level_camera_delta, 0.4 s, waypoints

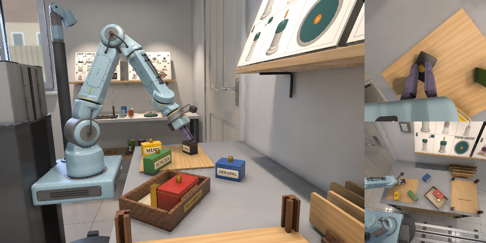R 21 215 901, 53 83 -19, -33 0 -95, 14. Base. Camera 291, 0 16 99, 100 2 0

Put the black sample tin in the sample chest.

R500494500500501500493 B500500500
